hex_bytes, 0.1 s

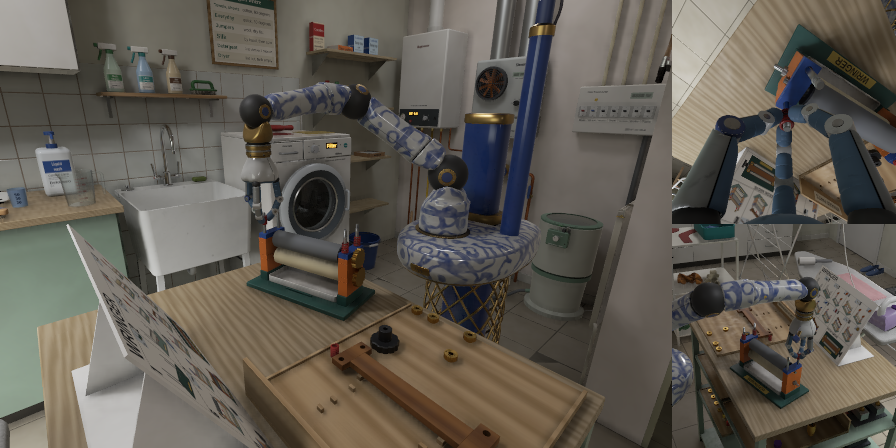R -183 257 867, 0 100 2, 84 1 -54, 11, tips 0 -10 146, 13 7 147, -13 8 147. Base. Camera 444, 0 30 95, 100 -1 0

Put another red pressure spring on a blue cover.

7FA7FD84B800800800FFF800800800800800800800800800800800800
